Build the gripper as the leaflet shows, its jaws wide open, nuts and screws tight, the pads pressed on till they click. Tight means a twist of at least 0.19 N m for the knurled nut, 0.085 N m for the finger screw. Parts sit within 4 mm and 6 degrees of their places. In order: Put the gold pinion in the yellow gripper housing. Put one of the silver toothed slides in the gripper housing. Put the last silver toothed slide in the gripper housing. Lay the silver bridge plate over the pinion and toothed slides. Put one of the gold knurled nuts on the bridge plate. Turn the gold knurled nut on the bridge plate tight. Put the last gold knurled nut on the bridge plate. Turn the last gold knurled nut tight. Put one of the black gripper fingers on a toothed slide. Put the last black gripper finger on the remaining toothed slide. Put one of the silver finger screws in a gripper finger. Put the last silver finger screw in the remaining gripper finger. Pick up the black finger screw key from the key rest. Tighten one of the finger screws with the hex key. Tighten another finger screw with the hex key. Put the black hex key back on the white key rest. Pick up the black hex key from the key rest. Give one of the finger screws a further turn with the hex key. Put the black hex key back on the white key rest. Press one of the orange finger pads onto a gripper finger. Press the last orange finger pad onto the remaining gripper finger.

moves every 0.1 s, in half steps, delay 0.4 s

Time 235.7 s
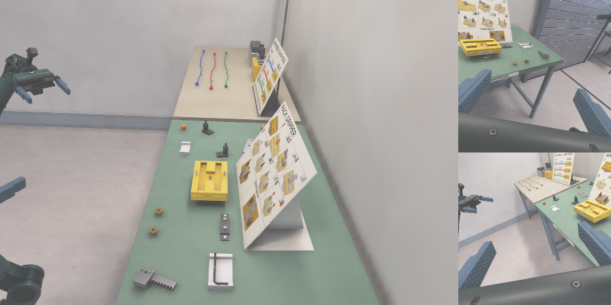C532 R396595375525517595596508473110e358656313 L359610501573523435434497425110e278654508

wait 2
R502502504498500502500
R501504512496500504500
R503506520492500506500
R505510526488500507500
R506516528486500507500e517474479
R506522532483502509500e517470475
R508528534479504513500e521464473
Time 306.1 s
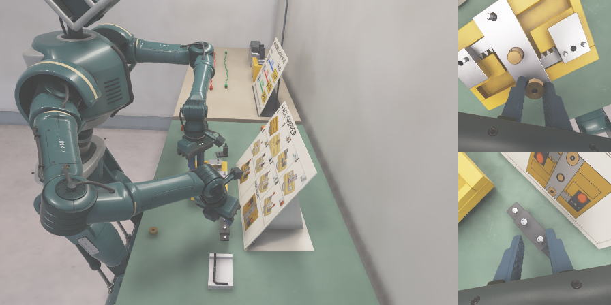C532 R503668425522590537586500448030e432602363 L478659472500600500429500430023e477586545

L502500502504602502500
L502500502504600502500
L502500502502600500500
L502500502502600502500
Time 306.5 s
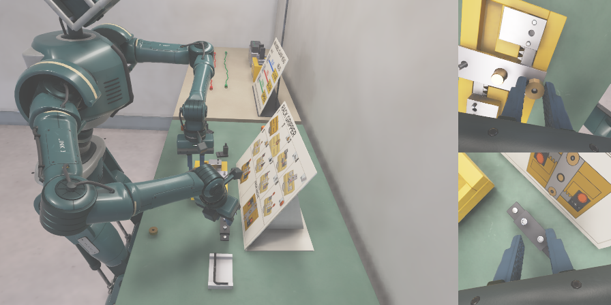C532 R503668426522590537586500448030e432602363 L477659472500600499400500499023e477585545

L502500502502600502500
L502500502502600500500
L502500502502600500500
L502500502504600502500
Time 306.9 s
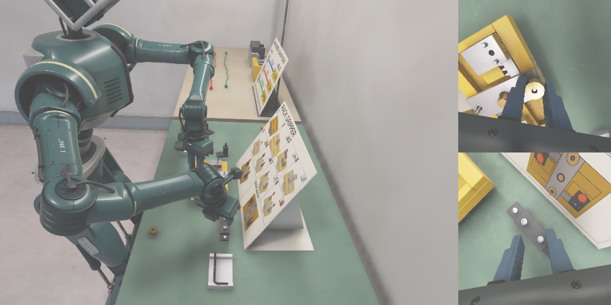C532 R503668426522590537586500448030e432602363 L477659472500600500428500569023e477585545

L502500502504600502500
L502500500504600500500
L502500500502600500500
L502500500502600500500
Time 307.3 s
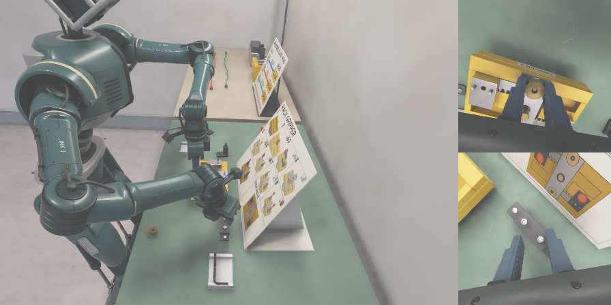C532 R503668426522590537586500448030e432602363 L477659472500600499496501600023e477585545

L502500500502600500500
L502500500502594500500
L502500500502558500500
L502500500502520500500
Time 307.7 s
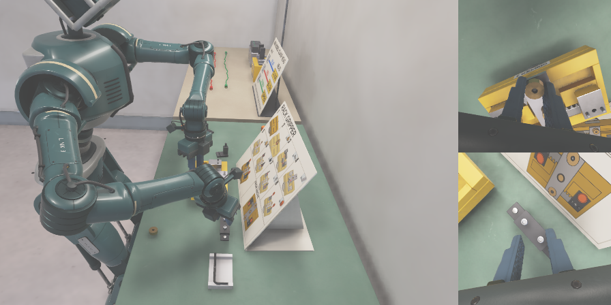C532 R503668426522590537586500448030e432602363 L477659472500600499566501575023e477585545

hold
hold
L502500500500498500515
L502500500500498500510
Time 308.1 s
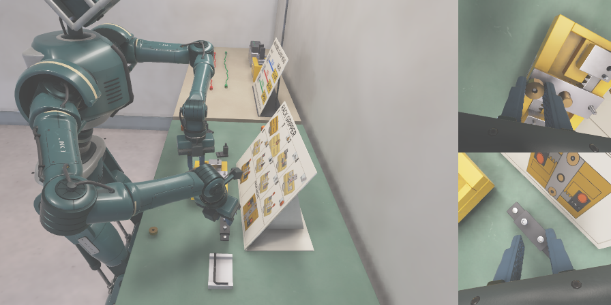C532 R503668426522590537586500448030e432602363 L477659472500600499598500522023e477585545

hold
hold
L498500500500494500500
L500500500500458498500e502494496
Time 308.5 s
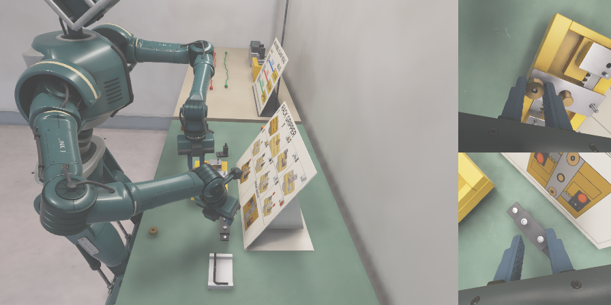C532 R503668426522590537586500448030e432602363 L478659472500600500598500520028e477585545

L500500500500420498500
L500500500498402498500
L500500500498400500500
L500500500498400500500
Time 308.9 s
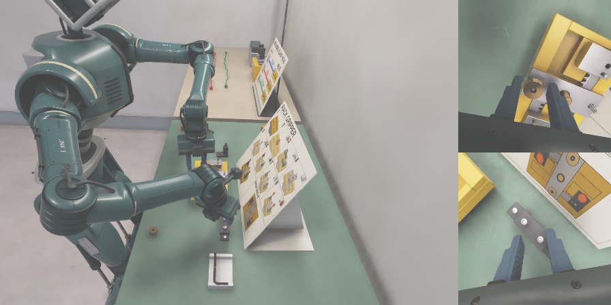C532 R503668426522590537586500448030e432602363 L478659472500600500598500522033e477585545

L500500500500400498500e502496498
L498500500500400498500
L500500498498400498500
L500500500498400498500
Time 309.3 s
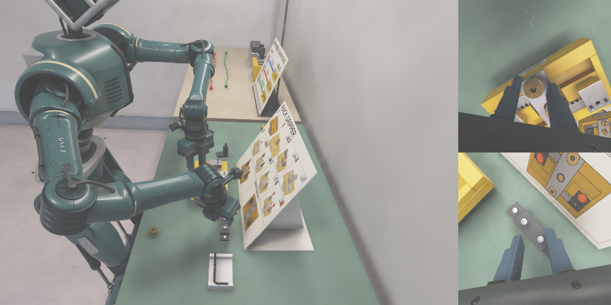C532 R503668426522590537586500448030e432602363 L478659472500600500562500579033e477585544

L500500500498398500500
L500500500498400500500
L500500500498400498500e502494500
L500500500498400498500
